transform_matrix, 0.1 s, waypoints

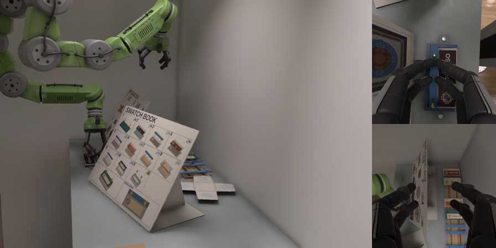R 542 -61 409, 22 60 -77, 94 -34 0, 62, tips 18 -39 147, 18 39 147, -18 38 147, -18 -39 147. L 322 -2 36, -13 -37 -92, -95 32 0, 0, tips 18 8 146, 18 -7 146, -18 -10 147, -18 10 147. Base. Camera -270 -1298 496, 62 76 -22, 78 -62 6
right matrix: 0.265 0.939 0.217 0.542 0.725 -0.343 0.598 -0.061 0.636 -0.001 -0.772 0.409; gripper: 0.062; thumb: 0.018 -0.039 0.147; index: 0.018 0.039 0.147; middle: -0.018 0.038 0.147; ring: -0.018 -0.039 0.147
left matrix: -0.296 -0.947 -0.126 0.322 -0.871 0.321 -0.371 -0.002 0.392 0.000 -0.920 0.036; gripper: 0.000; thumb: 0.018 0.008 0.146; index: 0.018 -0.007 0.146; middle: -0.018 -0.010 0.147; ring: -0.018 0.010 0.147
base: 0.000 0.000 0.000

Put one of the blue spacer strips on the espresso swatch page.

right matrix: 0.270 0.939 0.215 0.542 0.725 -0.345 0.596 -0.061 0.634 -0.005 -0.774 0.409; gripper: 0.061; thumb: 0.018 -0.039 0.146; middle: -0.018 0.039 0.147
left matrix: -0.293 -0.947 -0.130 0.321 -0.871 0.321 -0.373 -0.002 0.395 0.004 -0.919 0.036; gripper: 0.020; thumb: 0.018 0.019 0.147; index: 0.018 -0.019 0.147; middle: -0.018 -0.019 0.146; ring: -0.018 0.019 0.146
